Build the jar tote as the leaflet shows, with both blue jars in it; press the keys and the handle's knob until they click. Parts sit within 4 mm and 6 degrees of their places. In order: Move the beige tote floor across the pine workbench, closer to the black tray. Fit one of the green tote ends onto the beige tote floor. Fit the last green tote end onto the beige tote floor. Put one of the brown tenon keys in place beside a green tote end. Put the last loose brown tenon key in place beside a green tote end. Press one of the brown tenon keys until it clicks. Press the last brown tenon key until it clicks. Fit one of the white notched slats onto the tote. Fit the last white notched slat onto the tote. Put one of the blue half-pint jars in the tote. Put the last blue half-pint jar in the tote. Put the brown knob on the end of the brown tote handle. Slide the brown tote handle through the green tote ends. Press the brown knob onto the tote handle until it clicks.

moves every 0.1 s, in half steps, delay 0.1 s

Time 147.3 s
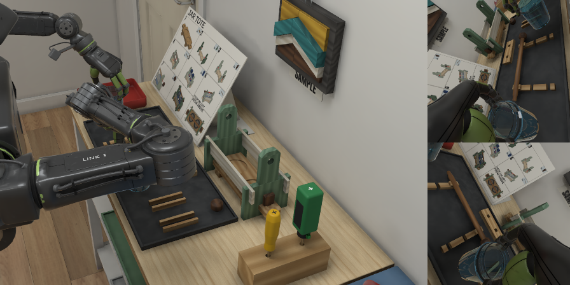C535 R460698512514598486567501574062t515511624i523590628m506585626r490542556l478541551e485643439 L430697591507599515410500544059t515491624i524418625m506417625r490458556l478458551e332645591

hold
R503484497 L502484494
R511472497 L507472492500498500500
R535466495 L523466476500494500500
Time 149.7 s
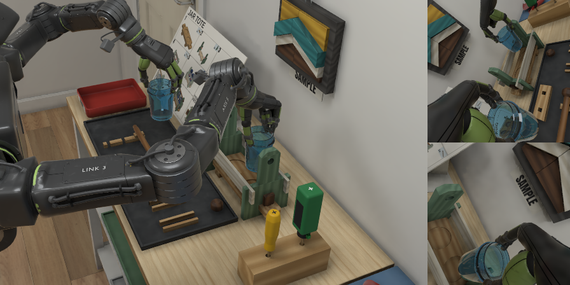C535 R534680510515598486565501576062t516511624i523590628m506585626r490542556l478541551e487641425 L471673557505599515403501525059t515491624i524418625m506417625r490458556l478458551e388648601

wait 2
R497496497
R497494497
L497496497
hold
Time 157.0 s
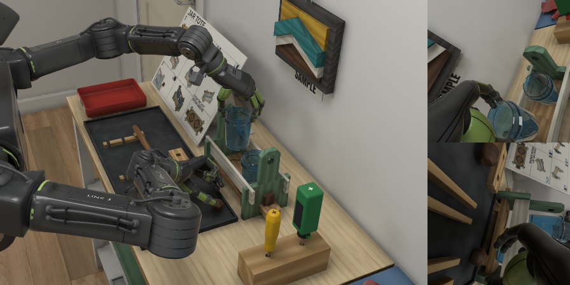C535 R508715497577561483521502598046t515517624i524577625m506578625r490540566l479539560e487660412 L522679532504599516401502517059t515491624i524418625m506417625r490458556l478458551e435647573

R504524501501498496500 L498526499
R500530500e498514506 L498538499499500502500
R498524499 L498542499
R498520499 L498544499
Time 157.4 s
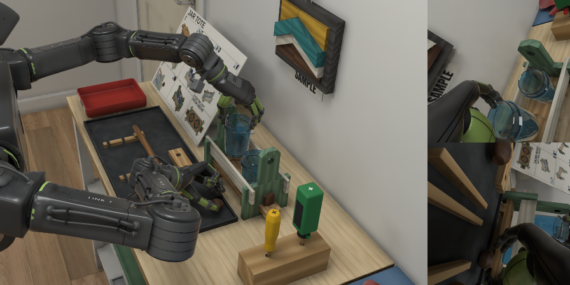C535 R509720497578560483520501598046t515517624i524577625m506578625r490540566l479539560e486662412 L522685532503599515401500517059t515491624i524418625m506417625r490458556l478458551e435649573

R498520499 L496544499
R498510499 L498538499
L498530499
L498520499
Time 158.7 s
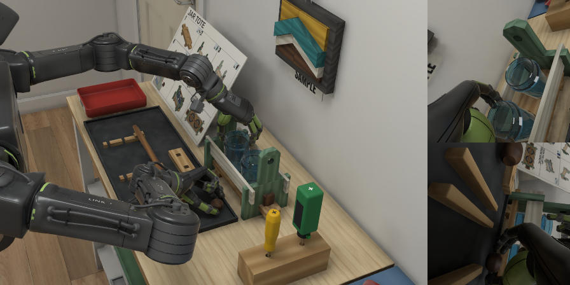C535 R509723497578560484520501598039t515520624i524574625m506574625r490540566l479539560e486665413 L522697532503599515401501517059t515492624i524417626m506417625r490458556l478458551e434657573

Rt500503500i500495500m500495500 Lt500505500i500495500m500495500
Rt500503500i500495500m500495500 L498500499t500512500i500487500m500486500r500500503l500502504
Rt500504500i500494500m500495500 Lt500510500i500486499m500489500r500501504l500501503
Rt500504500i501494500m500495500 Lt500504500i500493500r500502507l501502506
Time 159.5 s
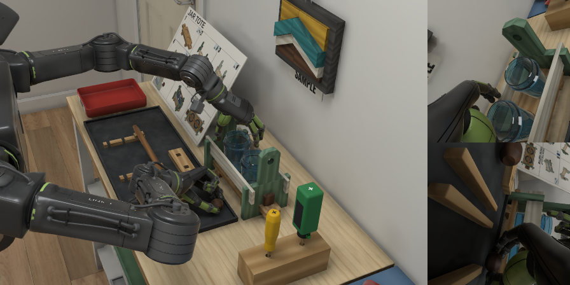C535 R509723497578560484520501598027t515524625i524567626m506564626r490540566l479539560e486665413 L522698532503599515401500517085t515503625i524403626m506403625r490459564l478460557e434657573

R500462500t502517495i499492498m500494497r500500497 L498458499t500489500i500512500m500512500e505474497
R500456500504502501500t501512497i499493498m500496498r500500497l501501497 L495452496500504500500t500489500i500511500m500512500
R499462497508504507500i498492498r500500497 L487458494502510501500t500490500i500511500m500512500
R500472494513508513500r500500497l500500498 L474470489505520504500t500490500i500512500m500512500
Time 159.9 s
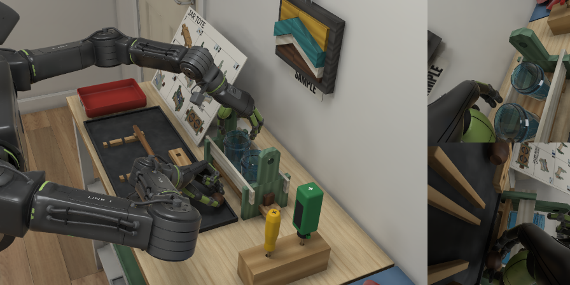C535 R509717497578561484520500598023t515527624i524567626m506564624r490540562l479540556e486661412 L522691532503599515402500518059t515491625i524417626m506417626r490460566l479461560e434653573

R501476490517510518500r500500497l500500498 L463482486507530504500t500491500i500511500m500505500
R501478485522512522500 L456490487507534504500t500492500i500506500m500505500
R502478482524514523500r500501498l500501498 L451492488506536506500t500499499m500503499
R501476479524514523500e493492458 L451496488506538506500t500493498i499505499m500507498r500500498l500500498
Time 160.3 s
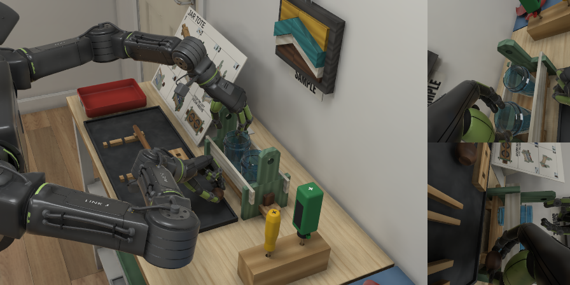C535 R509713496568572487528491596023t515527624i524567626m506564624r490540559l479540553e486660406 L515687529504598519407497537035t515479625i524430626m506428626r490460566l479461560e432651576

R501474477524512523500 L451498490506538506500t500497499i500502499m500501499r501500500l500500499
R502474475524512523500i499491498m500496499r499501499l500501499 L451500494506536506500t500492499i500504499m500503500r500500499l500500499
R502474475523514525500 L453500497507536504500t500501501i500499500m500499501r500500501l500500501
R502472473522514524500 L454504499507536504500t500496500i500502500m500502500r500500499l500500499e482498517
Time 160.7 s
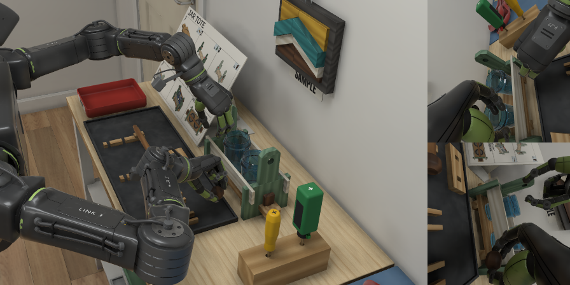C535 R509709491554584495540480590023t515527624i524567626m506564624r490541557l479541552e484659396 L505687528505597522421490561026t515474623i524433625m506432624r490460565l479461559e427651581

R502472473522512522500r500501499l500500499 L453506503506538506500t500503501i500497501m500498501r500500501l500500501
R502472473524512523500 L453508508506538506500
R502474473523514525500 L454510510506536506500
R502472473522514524500 L456510513507536504500m500499500
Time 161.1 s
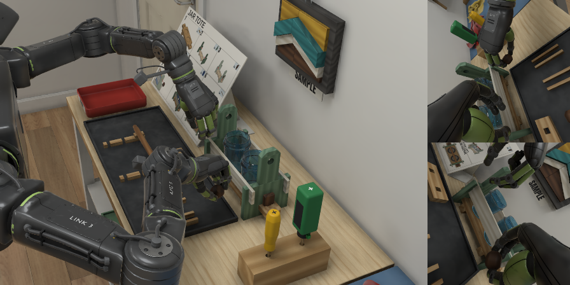C535 R509704486538592506552473581023t515527624i524567626m506564625r490542556l478542551e480658386 L495688528509596525442484580027t515474624i524432625m506432625r490460566l478461559e423652585

R502472473522514524500 L456512513507538504500
R501472473524512523500 L457512515506538506500
R501472473524512523500 L458514518506536506500
R501474473523514525500 L461514521505536504500
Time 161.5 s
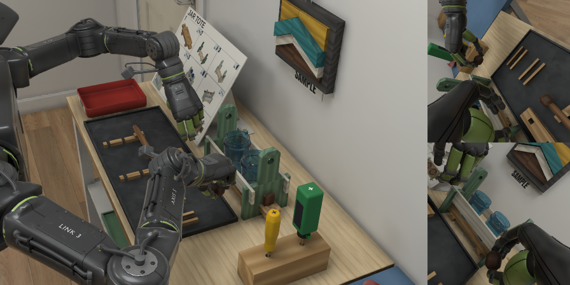C535 R510698481522596519565471570023t515527624i524567626m506564625r490542556l478542551e475657377 L486691531513595527467478592029t515475624i524431626m506431625r490460566l478461560e418654588

R500474475522514524500 L461514521505536504500
R500476475522512524500 L464514520507538504500
R499478477523512525500 L464514520506538506500
R501480477523514525500 L466512520506536506500
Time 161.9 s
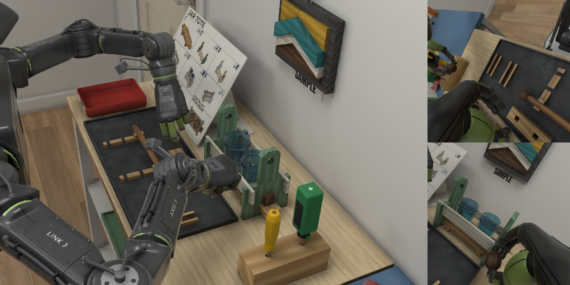C535 R509693476507594534577473558023t515527624i524567626m506564625r490542556l478542551e470656370 L478694536518595527494474596029t515475624i524431626m506431625r490460566l478461560e414656591

R500482481524514523500 L468512519507536504500e489498507
R499486485522512522500e482492479 L473512518505538504500e489498507
R498490487518510521500e485492482 L473510518505538504500
R501492492514508515500 L475510517507536504500
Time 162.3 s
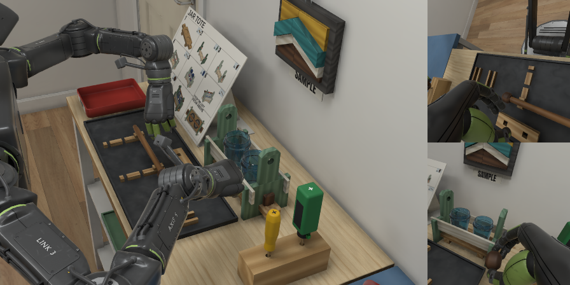C535 R509690473495586550587478545023t515527624i524567626m506564625r490542556l478542551e465655364 L472697540522594525521470593029t515475624i524431626m506431625r490460566l478461560e411656593

R499498496510506509500 L478510516507536504500
L481508513505538504500
L481508513505538504500
R497498501500500500500 L482508511507538504500
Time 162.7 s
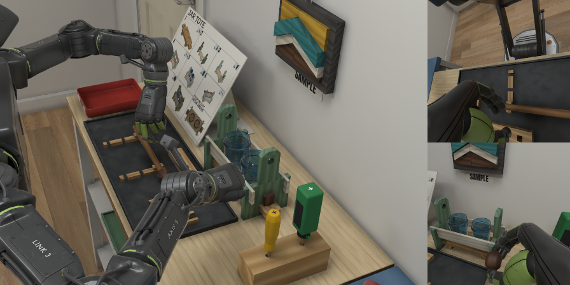C535 R509689472491582557590482539023t515527624i524567626m506564625r490542556l478542551e463655363 L468700543526594522547468582029t515475624i524431626m506431625r490460566l478461560e410657593

L484508510507536504500
L489510507507536504500
L489512507505538504500e511500493
L492516506505538504500e511500493
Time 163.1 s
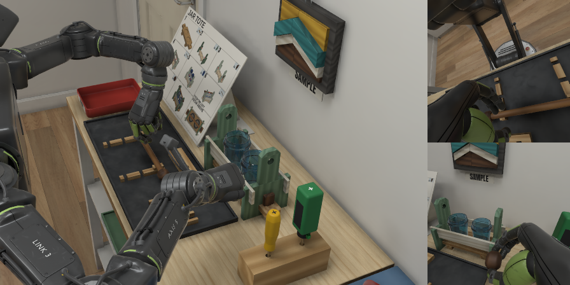C535 R509689472491582557590482539023t515527624i524567626m506564625r490542556l478542551e463655363 L465702545529594519569466564029t515475624i524431626m506431625r490460566l478461560e411657592

Rt502512497i498490497r500501500 L492522504505536504500e511502493
L495530503505530504500
L497532503506522502500
L497534501
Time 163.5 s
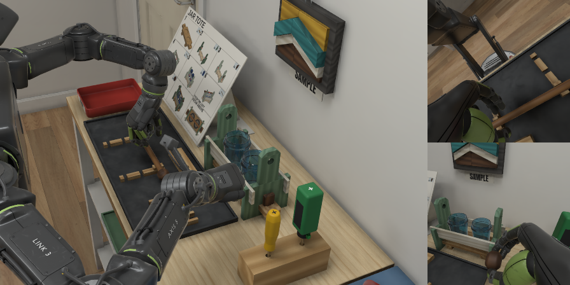C535 R509689472491582557590482539023t516527624i524567626m506564625r490543556l478542551e463654363 L464707546531594514584466543029t515475624i524431626m506431625r490460566l478461560e413658591

L498530499500504500500
L498518499
hold
hold
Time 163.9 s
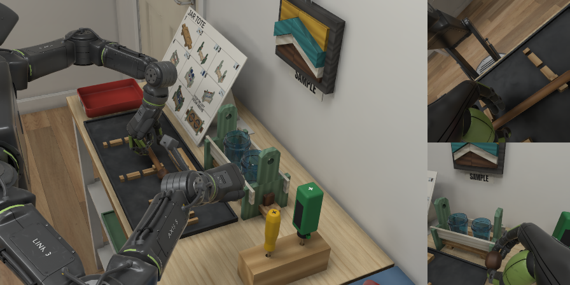C535 R509689472491582557590482539023t516527624i523567625m506564625r490543556l478542551e463654363 L464713546531594513586466537029t515475624i524431626m506431625r490460566l478461560e414661590

hold
hold
hold
R496498501
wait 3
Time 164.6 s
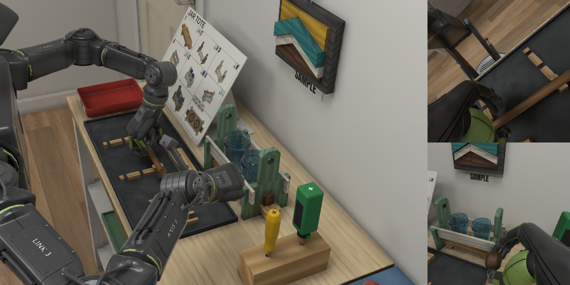C535 R509689472491582557590482539023t516527624i523567625m506564625r490543556l478542551e463654363 L464713546531594513586466538029t515475624i524431626m506431625r490460566l478461560e414661590

L496510501
L495524503502498501500
L495528503
L497526501
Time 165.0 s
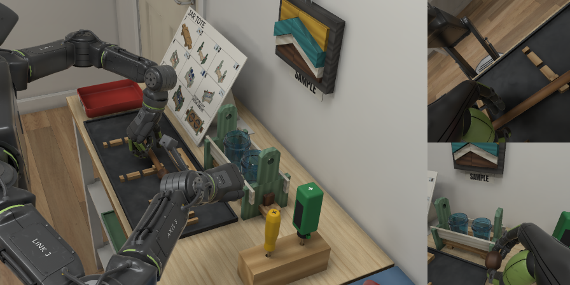C535 R509689472491582557590482539023t516527624i523567625m506564625r490543556l478542551e463655363 L463717546530594514586467538029t515475624i524431626m506431625r490460566l478461560e413662590

L498522499
L498518499
L498510499
hold
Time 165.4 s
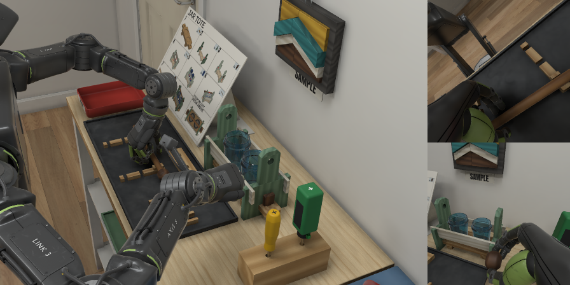C535 R509689472491582557590482539023t516527624i523567625m506564625r490543556l478542551e463655363 L463722546530594514586466538029t515475624i524431626m506431625r490460566l478461560e413664590

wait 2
L497498501t500495500i500506500m500505500
hold
Rm500497499 Lt500495500i500506500m500505500
Lt500496500i500506500m500505500
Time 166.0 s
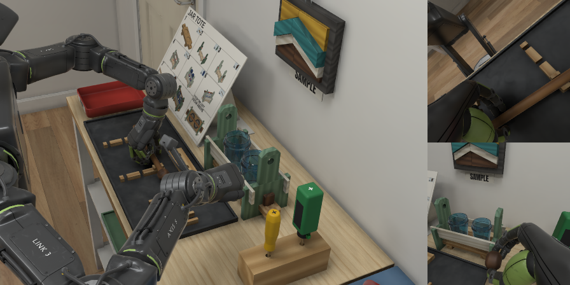C535 R509689472491582557590482539023t516527624i523567625m506564625r490543556l478542551e463655363 L463722546530594514586466538022t515472624i524435626m506434625r490460566l478461560e413665590

Lt500496500i500506500m500505500
Lt500496500i500506500m500505500
Lt499500500i500501500m500506500
Lt500495499i499504499m500502499
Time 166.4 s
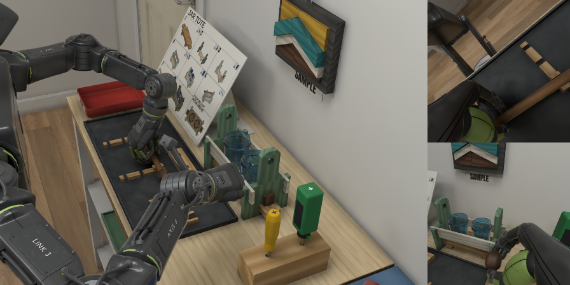C535 R509689472491582557590482539023t516527624i523567626m506564625r490543556l478542551e463655363 L463722546530594514586466538013t515468625i524441627m506440626r490460566l478461560e413665590

Lt501487496i498508497m500505497r500500498l501499498
Lt502480493i498511496m499508495r500500497
Lt502480492i498512495m499509495r500500497l501500497
Lt502481493r500500497l501500498
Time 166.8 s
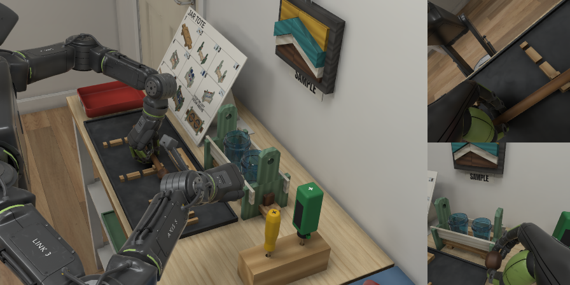C535 R509689472491582557590482539023t516527624i523567626m506564625r490543556l478542551e463655363 L463722546530594514586466538011t515467624i524441626m506441625r490460564l479460558e413665590

Lr500500497l500500498
Li498511496r500500497l500500498
Lr500500497l500500498
L498488499
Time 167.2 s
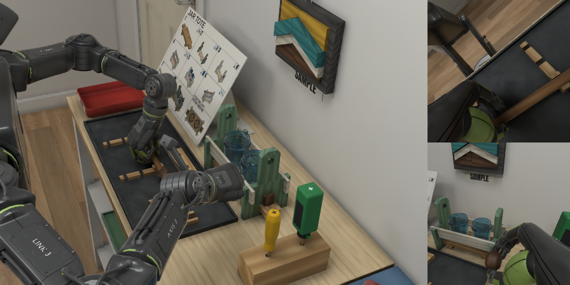C535 R509689472491582557590482539023t516527624i523567626m506564625r490543556l478542551e463655363 L463722546530594514586466538010t515467624i524442626m506441625r490460560l479460555e413665590

L498472499m500508497r500499497l500499498
L499460502
L503460505498496499500
L507462517494488498500r499499499l500499498
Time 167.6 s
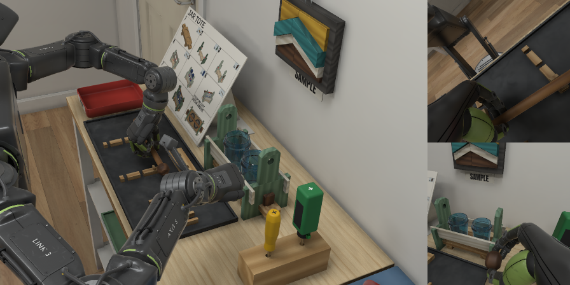C535 R509689472491582557590482539023t516527624i523567626m506564625r490543556l478542551e463654363 L463716546531594514586466538010t515467624i524442626m507441625r490459557l479459553e413663590

L517466533491478495500
L524466542490472492500
L526468542488468492500r500499499
L523470539488468492500e479484514
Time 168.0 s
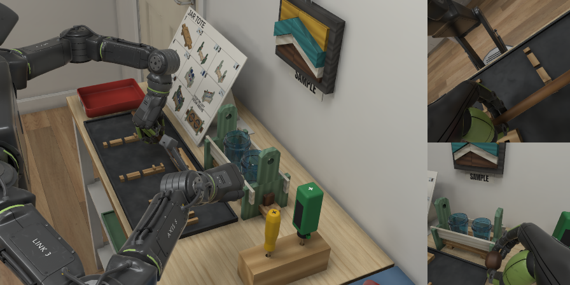C535 R509689472491582557590482539023t516527624i523567626m506564625r490543556l478542551e463655363 L468709553532594513577466555010t515467624i524442626m507441625r490458557l478459551e410660592

L520472536488466492500
L518474533488466492500
L516476528486466491500
L513480525486466491500
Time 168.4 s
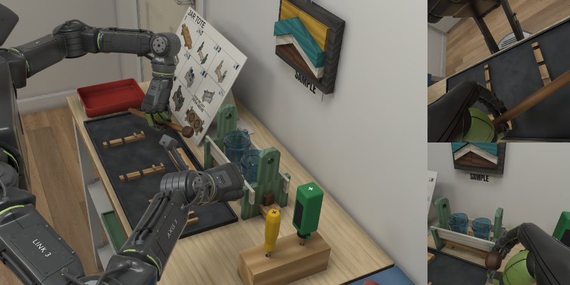C535 R509689472491582557590482539023t516527624i523567626m506564625r490543556l478542551e463655363 L472703561534593513558469575010t515467624i524442626m507441625r490458556l478459551e405658595

Rt500512497m501498500 L512482521487466494500
L511486518487468494500
L510486514488468492500
L506486513488466492500
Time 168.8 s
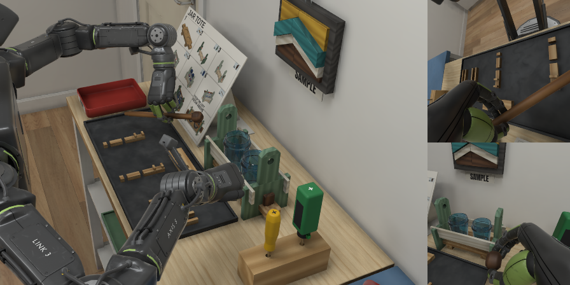C535 R509689472491582557590482539024t515527624i523567625m507565625r490543556l478542551e463655363 L475700565535593512536474590010t515467624i524442626m507441625r490458556l478459551e400658597

L505488510485466493500
L503492509485466493500
L504490508488466492500
L504492508487466494500
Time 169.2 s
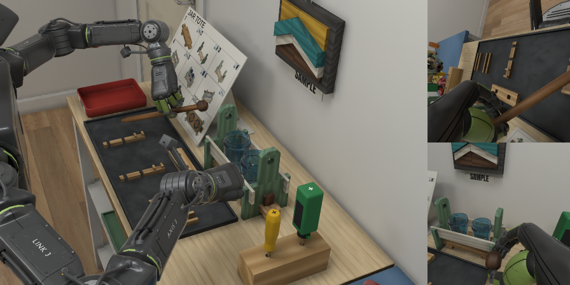C535 R509689472491582557590482539024t514527624i523567625m507565625r490543556l478542551e463655363 L477698568537592513510482598010t515467624i524442626m507441625r490458556l478459551e394659599

Rt503512497m500496499 L504492508487468494500e470498507
L504492506485468493500e470494507
L503492505485466493500
L501494504487466494500
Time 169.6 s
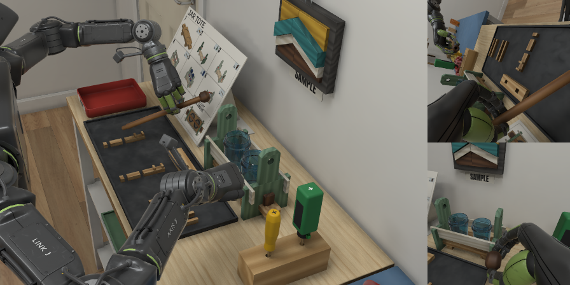C535 R509689472491582557590482539024t516527624i523567625m507564625r490543556l478542551e463654363 L478697569538592513485493599010t515467624i524442626m507441625r490458556l478459551e388658601

R498498499 L501494504487466494500
L503494505487466494500
L504492506486466491500
L504492506486468491500
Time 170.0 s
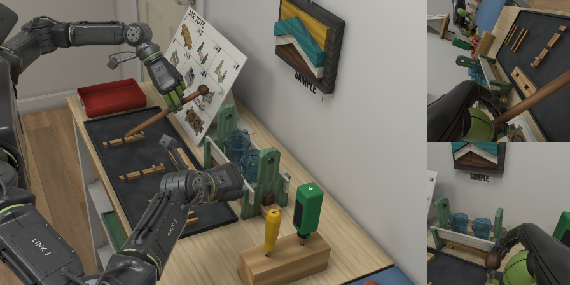C535 R509689472491582557590482539024t516527624i523567625m507564625r490543556l478542551e463655363 L479696570538591514460503591010t515467624i524442626m507441625r490458556l478459551e382658602

L502492507487468494500
L502492507487466494500
L504492508487466494500
L505492510485466493500
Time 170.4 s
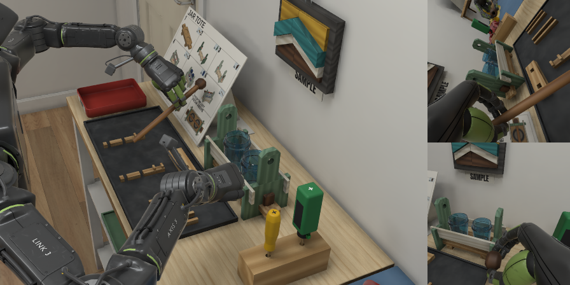C535 R509689472491582557590482539024t516527624i523567625m507564625r490543556l478542551e463655363 L480695572539591515438514578010t515467624i524442626m507441625r490458556l478459551e376658602

L506492513485466493500
L508490513487468494500
L508488515487468496500
L509488518485466495500
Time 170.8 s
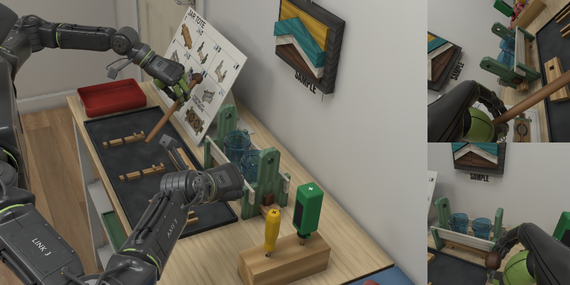C535 R509689472491582557590482539024t516527624i523567625m507564625r490543556l478542551e463655363 L482694575539591515422524558010t515467624i524442626m507441625r490458556l478459551e373658602

L509488518485466493500
L511488518487466494500
L512486521487466494500
L512486521485466493500
